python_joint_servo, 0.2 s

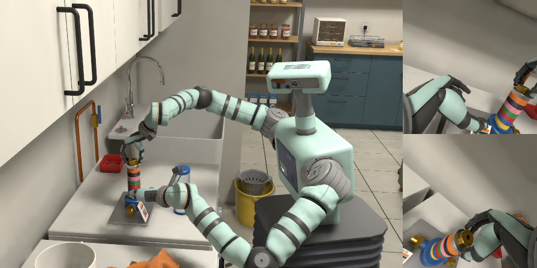R joints 111 47 -81 82 103 -105 116, 636 -123 198, 0 -1 -100, 91 -41 0, 33, tips 7 16 104, 21 63 105, 6 59 104. L joints 54 36 -29 102 58 -53 102, 613 21 149, 14 -90 -40, -99 -15 0, 41, tips 13 -3 104, 12 -76 105, 5 -37 62. Torso joints 194. Base. Camera 642 1285 832, -16 -92 -36, -99 16 2
right.servo_j([1.944, 0.824, -1.422, 1.431, 1.797, -1.825, 2.029])
right.gripper.move(0.033)
right.move_thumb(0.007, 0.016, 0.104)
right.move_index(0.021, 0.063, 0.105)
right.move_middle(0.006, 0.059, 0.104)
left.servo_j([0.951, 0.633, -0.509, 1.784, 1.009, -0.933, 1.783])
left.gripper.move(0.041)
left.move_thumb(0.013, -0.003, 0.104)
left.move_index(0.012, -0.076, 0.105)
left.move_middle(0.005, -0.037, 0.062)
torso.move(0.194)
base.move(0.000, 0.000, 0.000)

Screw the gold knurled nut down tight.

right.servo_j([1.903, 0.865, -1.368, 1.473, 1.741, -1.743, 1.875])
right.gripper.move(0.034)
right.move_thumb(0.009, 0.015, 0.104)
right.move_index(0.020, 0.063, 0.105)
right.move_middle(0.006, 0.062, 0.104)
left.gripper.move(0.040)
left.move_thumb(0.012, -0.003, 0.104)
left.move_index(0.013, -0.075, 0.105)
left.move_middle(0.005, -0.036, 0.062)
